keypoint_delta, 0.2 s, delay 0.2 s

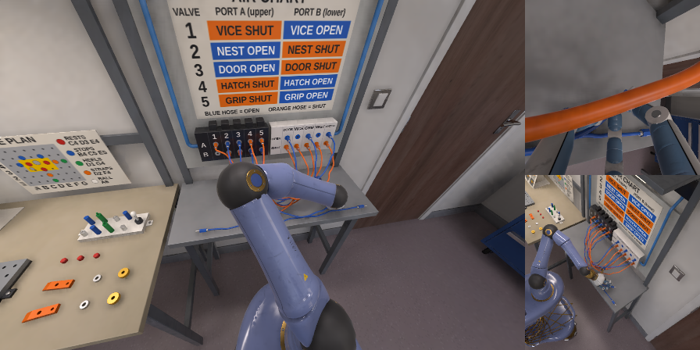R 309 578 507, 36 72 59, 93 -35 -15, 5, tips 0 -6 146, 14 7 149, -7 8 148. Base. Head -10 41. Camera 618, 0 66 75, 100 0 0

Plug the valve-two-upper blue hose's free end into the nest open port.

R500500500505498499495502501t500512493i492497496m516487488 B500500500
